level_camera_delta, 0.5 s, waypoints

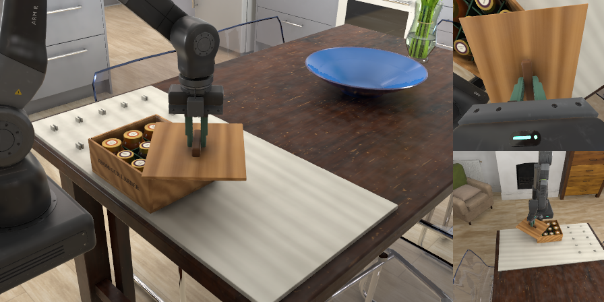R -54 524 956, 0 100 0, 100 0 0, 18. Base. Camera 697, 1 50 87, 100 -2 0

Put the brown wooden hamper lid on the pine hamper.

R408500586500429500483 B500500500
